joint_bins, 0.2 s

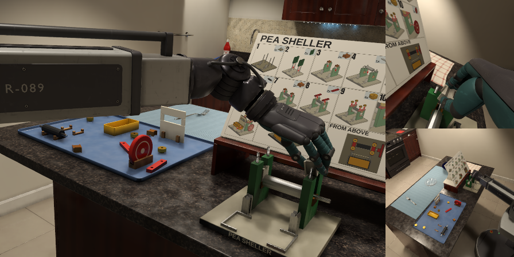R joints 12 90 72 -48 -56 87, 701 -252 141, 38 -19 -90, 18 -94 28, 17, tips 15 32 121, 20 64 123, 4 64 123, -13 76 119, -27 80 107. Torso joints 702. Base. Camera 88 -548 381, 67 69 -29, 73 -68 7

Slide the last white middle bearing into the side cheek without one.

129 128 128 128 129 127 6 128 128 128 128 128 128 128 128 128 128 128 128 128 128 128 128 128 128 128
